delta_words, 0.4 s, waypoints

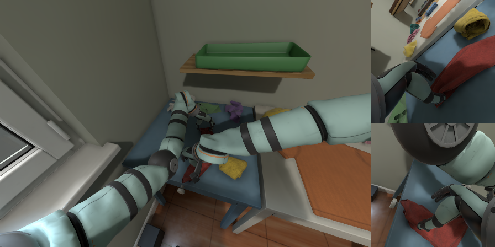R -14 452 244, 4 100 -5, -67 7 74, 63, tips 13 1 105, 18 77 106, 3 77 105. L 63 470 452, 0 100 0, -100 0 2, 44, tips 13 -11 105, 18 -68 105, 3 -68 105. Base. Head 17 29. Camera 1259, -5 68 73, 100 8 0

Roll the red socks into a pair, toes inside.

R right 0 open 1t500500500i500499500m500500500 L right 5 down 32 away 1 tipaway 0t500500500i500500499m500500500 B500500500
